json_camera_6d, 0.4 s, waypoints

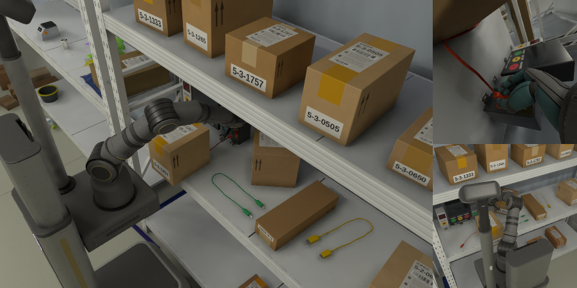R 57 -40 1515, 30 57 77, -54 -56 63, 12, tips 11 28 103, 20 51 106, 6 54 106. Base. Camera 1029, 0 -75 -66
{"arm": {"position": [0.057, -0.040, 1.515], "rotation": [-0.786, 0.604, -0.133, -0.538, -0.562, 0.629], "gripper": 0.012, "thumb": [0.011, 0.028, 0.103], "index": [0.020, 0.051, 0.106], "middle": [0.006, 0.054, 0.106]}, "base": [0.000, 0.000, 0.000]}

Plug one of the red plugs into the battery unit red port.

{"arm": {"position": [0.016, -0.071, 1.497], "rotation": [-0.669, 0.694, -0.266, -0.702, -0.472, 0.534], "gripper": 0.033, "thumb": [0.012, 0.017, 0.104], "index": [0.020, 0.062, 0.105], "middle": [0.005, 0.063, 0.105]}, "base": [0.000, 0.000, 0.000]}
